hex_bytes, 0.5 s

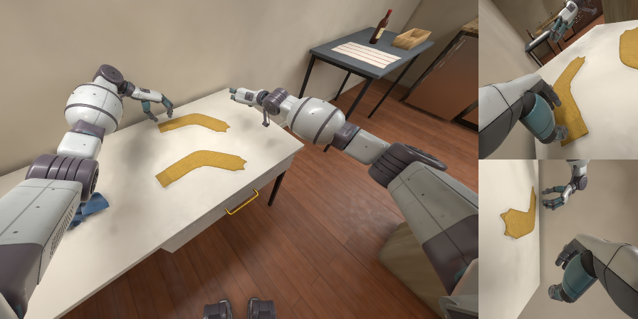R 17 484 769, -7 53 84, -95 -29 10, 50, tips 22 23 153, 30 93 155, 6 93 154. L -402 542 696, 5 100 3, -86 6 -50, 50, tips 22 -23 153, 30 -93 155, 6 -94 154. Base. Camera 747, 0 80 61, 100 0 0

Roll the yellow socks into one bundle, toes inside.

A2D9CE89FA52CFE9ED948800800800800800800800800800800800800800800800930800800800800800800800800800800800800
